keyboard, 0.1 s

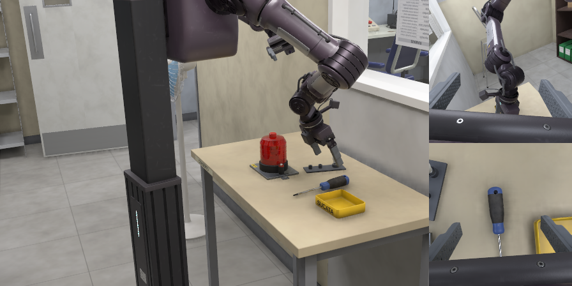R 321 580 1607, 39 91 16, 38 0 -92, 110. L 233 266 1760, 9 17 -98, -93 36 -2, 110. Base. Camera 1476, -2 31 95, 100 5 0

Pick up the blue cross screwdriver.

R> a2 f1 w1
